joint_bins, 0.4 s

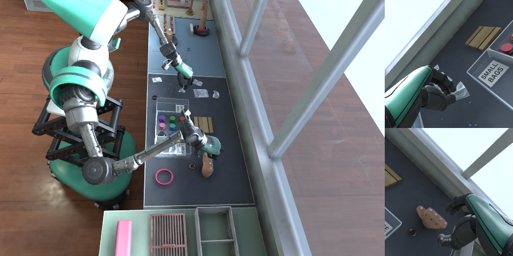R joints 58 61 -20 101 68 -83 7, 580 -341 926, -1 1 -100, 97 26 0, 54, tips 15 12 124, 24 81 125, 7 81 125, -10 40 66, -21 39 60. L joints 100 63 -93 130 52 -65 62, 491 140 829, 1 0 -100, -97 23 -1, 1, tips 15 -38 125, 24 -55 125, 7 -52 125, -10 -41 64, -21 -39 57. Torso joints 153. Base. Camera 398 -930 1827, 11 62 -78, 99 0 14

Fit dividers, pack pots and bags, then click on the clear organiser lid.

128 128 128 128 128 128 128 142 128 128 128 128 128 128 128 128 128 128 128 128 128 128 128 130 127 130 129 133 128 123 0 128 128 128 128 128 128 128 128 128 128 128 129 128 128 128 128 128 128 128
